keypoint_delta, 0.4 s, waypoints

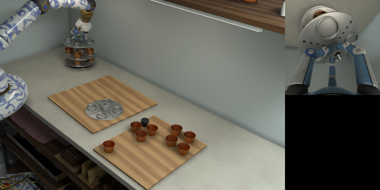R -341 748 1920, -29 90 32, -61 -43 66, 23, tips 0 -10 144, 21 11 146, -22 12 146. Base. Camera 917, 2 50 86, 100 -4 0

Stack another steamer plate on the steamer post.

R500519500491492510510506490t499513493i461490474m539489475 B500500500
